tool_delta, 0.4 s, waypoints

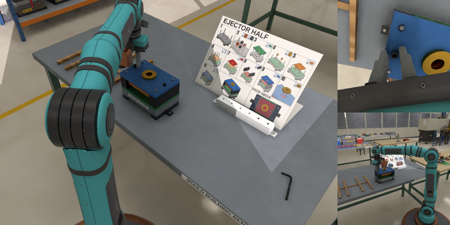R -132 648 960, 0 100 0, 96 0 -28, 21. Base. Camera 793, 0 69 72, 100 -1 0

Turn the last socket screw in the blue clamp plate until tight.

R499501500500500570479 B500500500
